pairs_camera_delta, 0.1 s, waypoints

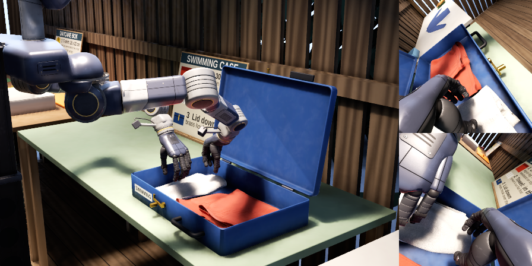R 42 116 1795, -3 94 34, -45 -31 84, 43, tips 15 18 125, 21 76 126, 4 75 125, -12 77 122, -28 79 109. L -96 140 1732, -6 94 33, -65 -28 70, 46, tips 15 -16 124, 21 -76 126, 4 -78 125, -13 -78 121, -27 -81 109. Base. Camera 716, -1 -96 -28

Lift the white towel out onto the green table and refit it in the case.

R: position x=+2 y=+7 z=+4 rotation rx=-0.2 ry=+0.4 rz=-0.1 grip=+1 thumb thumb_x=+0 thumb_y=-1 thumb_z=+0 index index_x=+0 index_y=+1 index_z=-1 middle middle_x=+0 middle_y=+0 middle_z=+0 ring ring_x=+0 ring_y=+1 ring_z=+0 little little_x=+0 little_y=+1 little_z=+0 | L: position x=+6 y=+6 z=+0 rotation rx=+1.0 ry=+0.8 rz=+0.8 grip=-6 thumb thumb_x=+0 thumb_y=-5 thumb_z=-1 index index_x=+0 index_y=+4 index_z=-1 middle middle_x=+0 middle_y=+2 middle_z=+0 ring ring_x=+0 ring_y=+1 ring_z=+0 little little_x=+0 little_y=+2 little_z=+0 | base forward=+0 left=+0 turn_left=+0.0
